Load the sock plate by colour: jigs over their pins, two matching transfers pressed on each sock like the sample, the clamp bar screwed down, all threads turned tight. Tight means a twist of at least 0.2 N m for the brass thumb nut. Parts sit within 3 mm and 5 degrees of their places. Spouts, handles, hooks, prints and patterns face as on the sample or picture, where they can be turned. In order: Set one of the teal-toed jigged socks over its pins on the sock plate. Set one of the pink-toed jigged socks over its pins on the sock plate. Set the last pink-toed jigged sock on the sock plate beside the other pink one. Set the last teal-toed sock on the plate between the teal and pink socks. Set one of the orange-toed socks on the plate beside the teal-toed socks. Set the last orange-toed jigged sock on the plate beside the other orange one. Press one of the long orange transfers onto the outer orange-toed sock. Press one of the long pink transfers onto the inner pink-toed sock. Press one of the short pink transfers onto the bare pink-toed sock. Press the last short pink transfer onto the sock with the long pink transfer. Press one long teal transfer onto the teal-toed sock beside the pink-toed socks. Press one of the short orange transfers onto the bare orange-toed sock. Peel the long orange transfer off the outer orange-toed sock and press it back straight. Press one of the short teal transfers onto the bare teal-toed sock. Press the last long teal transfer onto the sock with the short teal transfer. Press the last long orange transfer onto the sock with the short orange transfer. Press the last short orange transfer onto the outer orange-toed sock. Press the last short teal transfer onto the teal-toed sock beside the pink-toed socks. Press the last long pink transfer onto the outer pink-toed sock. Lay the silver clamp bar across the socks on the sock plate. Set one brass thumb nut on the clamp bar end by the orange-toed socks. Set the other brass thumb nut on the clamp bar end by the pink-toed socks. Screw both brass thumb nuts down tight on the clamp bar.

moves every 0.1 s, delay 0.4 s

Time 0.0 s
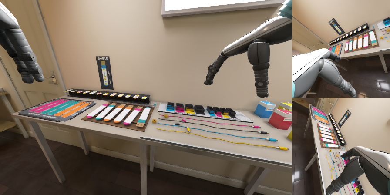C522 R555516311500600500457500590096t515488623i521606624m504606625e619506259 L453508284500600500543500410096t515512623i521394624m504394625e408491224 E475522

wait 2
L500501500
R500501500e501498500 Le499498499
Re502497500
Re503496500 L500500500e498495499
Re503495500 Le498495499
Re503494499 Le498494498
Re504493499 Le498493497
Re505493500 Le497492497
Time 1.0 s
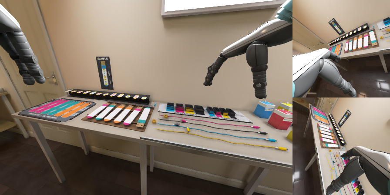C522 R554517312500600500457500590096t515488623i521606624m504606625e619507259 L452509284500600500543500410096t515512623i521394624m504394625e407491225 E475522

R500501501e505492500 L500501500e497491497
Re505491499 Le497491497
Re505490499 Le497490497
Re506490499 Le497489496
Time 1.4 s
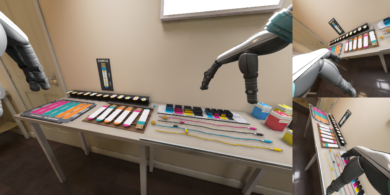C522 R553522314500600500457500590096t515488623i521606624m504606625e620508261 L451514287500600500543500410096t515512623i521394624m504394625e405493226 E475522

Re506489500 Le497488496
Re506488500 Le498487496
Re506488500 Le498487496
Re506488500 Le498487497
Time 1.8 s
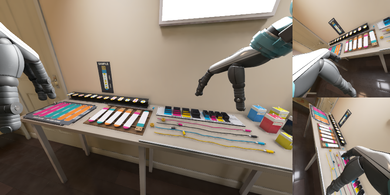C522 R552529317500600500457500590096t515488623i521606624m504606625e621511264 L450521290500600500543500409096t515512623i521394624m504394625e403495228 E475522

Re506487500 Le498486497
Re506486500 Le498485496
Re505486500 Le498485497
Re505487500 Le499486497
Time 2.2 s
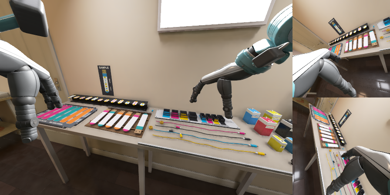C522 R550538321500600500457500590096t515488623i521606624m504606625e622515268 L448529294500600500543500410096t515512623i521394624m504394625e400498230 E475522

Re504488500 Le499487498
Re504488501 Le499487498
Re504487501 Le499486498
Re504487501 Le499486498
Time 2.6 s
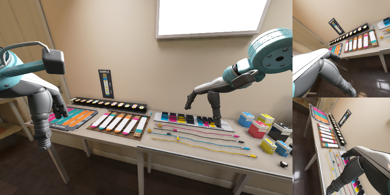C522 R548547325500600500457500590096t515488623i521606624m504606625e622519272 L446538297500600500543500410096t515512623i521394624m504394625e397502233 E475522

Re504487501 Le500486499
R500500500e503487501 Le500486499
Re503487501 Le500486499
Re503487501 Le500487499
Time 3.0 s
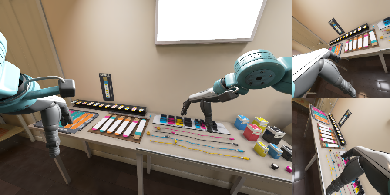C522 R547556329500600500457500590096t515488623i521606624m504606625e622522275 L444547301500600500543500409096t515512623i521394624m504394625e395506235 E475522

Re503487501 Le500487500
Re502487501 Le500487500
Re502488501 Le500487500
Re502489502 Le500488501
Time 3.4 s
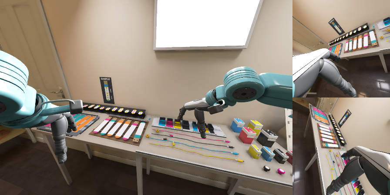C522 R545565332500600500457500590096t515488623i521606624m504606625e622526279 L443557304500600500543500410096t515512623i521394624m504394625e394509238 E475522

Re502489502 Le501487501
Re502489502 L500499500e501487501
Re501490502 Le501488501
R500499500e501491502 Le501489501
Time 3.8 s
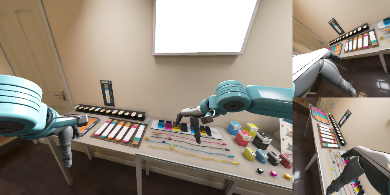C522 R544574335500600500457500590096t515488623i521606624m504606625e621530282 L442566307500600500543500409096t515512623i521394624m504394625e393512241 E475522

Re501492502 Le501490502
Re501493502 Le501490502
R500500499e501494501 Le501491501
Re501495501 Le501493501
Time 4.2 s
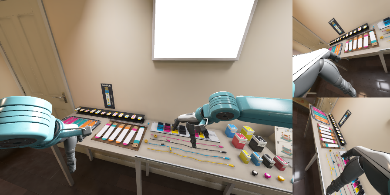C522 R542584337500600500457500590096t515488623i521606624m504606625e621535286 L440575310500600500543500410096t515512623i521394624m504394625e392516244 E475522

Re500496501 Le500494501
hold
Re500498500 L500499500e500496501
R500499500 Le500496500
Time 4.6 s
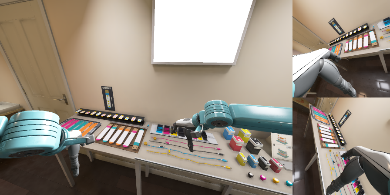C522 R542590339500600500457500590096t515488623i521606624m504606625e620539288 L440582311500600500542500409096t515512623i521394624m504394625e391519246 E475522

L500498500
Re500498500 Le500499500
hold
hold
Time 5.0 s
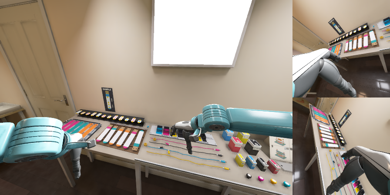C522 R541594339500600500457500590096t515488623i521606624m504606625e620542289 L439586312500600500543500409096t515512623i521394624m504394625e391521247 E475522

hold
hold
B501501500
B503503498
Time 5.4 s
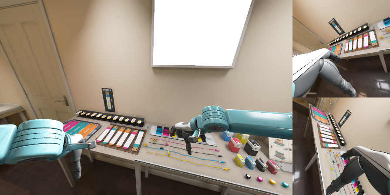C522 R541595340500600500457500590096t515488623i521606624m504606625e620542290 L439587312500600500543500409096t515512623i521394624m504394625e391522248 E475522

B506507495
B511512492
B515516489
B518520487
B522524485
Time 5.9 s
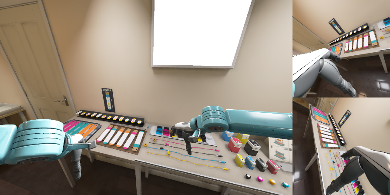C522 R541595340500600500457500590096t515488623i521606624m504606625e619542290 L439587312500600500543500409096t515512623i521394624m504394625e390522248 E475522

B525528482
B528531479
B531534477
B535537476
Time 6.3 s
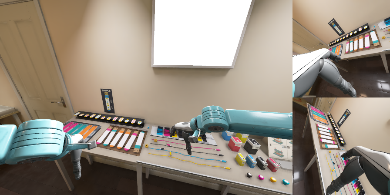C522 R541595340500600500457500590096t515488623i521606624m504606625e618542289 L439587312500600500543500410096t515512623i521394624m504394625e389522249 E475522

B538540474
B540542472
B542544470
B544547469
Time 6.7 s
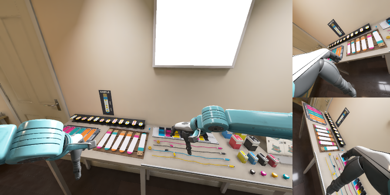C522 R541595340500600500457500590096t515488623i521606624m504606625e620542290 L439587312500600500543500410096t515512623i521394624m504394625e391522248 E475522

B545549467
B547550466
B549551466
B550552465
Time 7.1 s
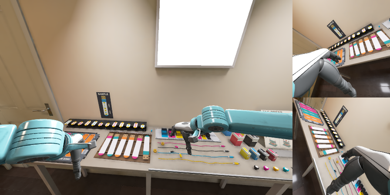C522 R541595340500600500457500590096t515488623i521606624m504606625e617542289 L439587312500600500543500410096t515512623i521394624m504394625e388522250 E475522

B550552465
B550553465
B550553464
B550552464
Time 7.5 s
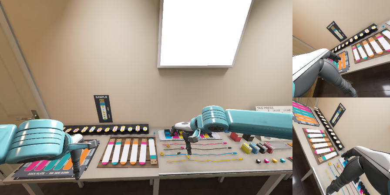C522 R541595340500600500457500590096t515488623i521606624m504606625e620542290 L439587312500600500543500410096t515512623i521394624m504394625e391522248 E475522

B549551465
B548551466
R501500500 B547550467
B545548468
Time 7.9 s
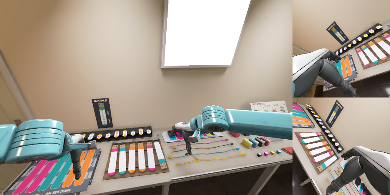C522 R541595340500600500457500590096t515488623i521606624m504606625e617542289 L439587312500600500543500410096t515512623i521394624m504394625e388522251 E475522

B544546469
B542544471
B539542472
B536539474
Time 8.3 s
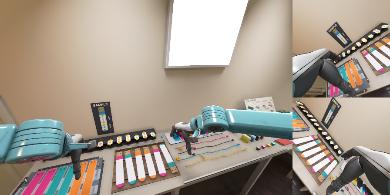C522 R541595340500600500457500590096t515488623i521606624m504606625e618542289 L439587312500600500543500409096t515512623i521394624m504394625e388522250 E475522

B533536476
B531533478
B528530480
B524526483
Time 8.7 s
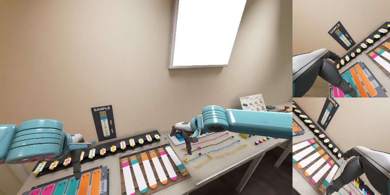C522 R541595339500600500457500590096t515488623i521606624m504606625e620542289 L439587312500600500543500409096t515512623i521394624m504394625e391522247 E475522

B520523485
B517519487
B514515490
B510511493
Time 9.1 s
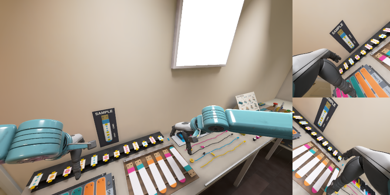C522 R541595339500600500457500590096t515488623i521606624m504606625e619542289 L439587312500600500543500409096t515512623i521394624m504394625e390522249 E475522

B506507496
hold
hold
hold
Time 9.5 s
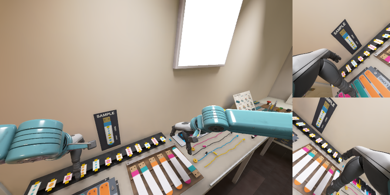C522 R541595340500600500457500590096t515488623i521606624m504606625e620542289 L439587312500600500543500409096t515512623i521394624m504394625e391522248 E475522

hold
hold
E502502
E517519
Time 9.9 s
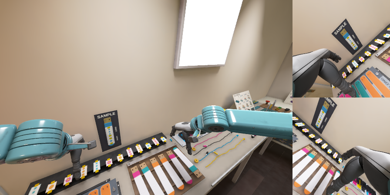C522 R541595340500600500457500590096t515488623i521606624m504606625e620542290 L439587312500600500543500409096t515512623i521394624m504394625e391522248 E475522

E542547
E569577
E584593
E580589
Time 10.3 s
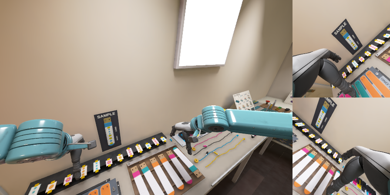C522 R542595339500600500458500591096t515488623i521606624m504606625e620542289 L439587312500600500542500409096t515512623i521394624m504394625e391522248 E475522

E557563
hold
hold
hold
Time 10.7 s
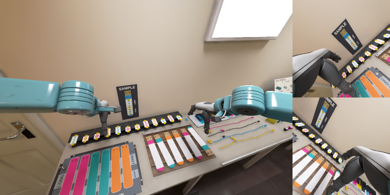C537 R567589328500600500480500598096t515488623i521606624m504606625e632536261 L461580326500600500520500402096t515512623i521394624m504394625e399515275 E489537

hold
hold
hold
R504507501500506500500t500501500i500499500m500499500 L492505498
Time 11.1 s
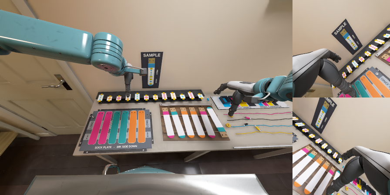C550 R585584315500600500500500600096t515488623i521606624m504606625e635531237 L481576334500600500500500400096t515512623i521394624m504394625e410511296 E500550

R510517503500512500500t500506501i500494501m500493500 L483512495
R517529505500521500500t500511501i500489501m500488500 L470521491
R522537507500528500500t500515501i500486501m500488500 L460527489
R525542508500532500500t500513500i500488500m500488500 L454530487e460519479
R526544509500534499500t500512500i500489500m500488500 L454531486e460519475
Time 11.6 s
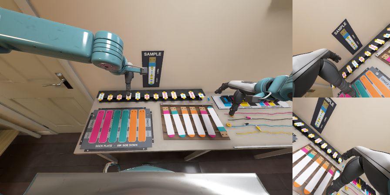C550 R587586316500600500505500600096t515489623i521604625m504606625e635534237 L479577333500600500500500400096t515512623i521394624m504394625e407512295 E500550

R527545508500534499500t500506500i500490500m500488500 L454531486e460521471
R527545508500534499500t500506500i500495500m500495500 L453532487e462522467
R527545508500534499500t500501500i500501500 L453532487e464525463
R526544508500533499500t500509500i500496500m500498500e488526508 L454532486e465531457
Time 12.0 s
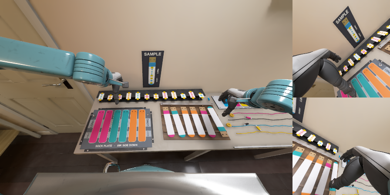C550 R595599318499600500539500592073t515503624i521590626m504593625e635547240 L465587329500600500500500400096t515512623i521394624m504394625e395518289 E500550

R525541508500531499500t500501500i500498500e478535513 L454532487e469533452
R523537508500528499500t500505500i500496500 L454531487e475528451
R518534505500524500500t500499500i500500499 L460527489e482518458
R516526505500521499500i500500499 L470519492e489511468
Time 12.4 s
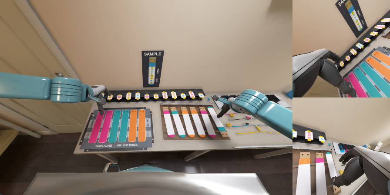C550 R606618322499600500578501563057t515511624i521583626m504583625e628568245 L445600324500600500500500400096t515512623i521394624m504394625e379528276 E500550

R513523504500518499500i500501500 L483511495
R512519504500514499500 L493505498
R508513503500509499500
R504507502500505500500
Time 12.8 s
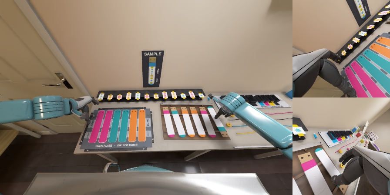C550 R616634325499600500596501527050t515515624i521580625m504581625e620581250 L427613318500600500500500400096t515512623i521394624m504394625e368539256 E500550

R502503500
hold
hold
hold
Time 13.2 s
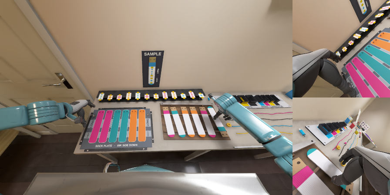C550 R620642326500600499600500506052t515514624i521581625m504581625e614586254 L422616317500600500500500400096t515512623i521394624m504394625e367541251 E500550

R500503500
R500507499
R499511499500499500500
R500513499
R500513500
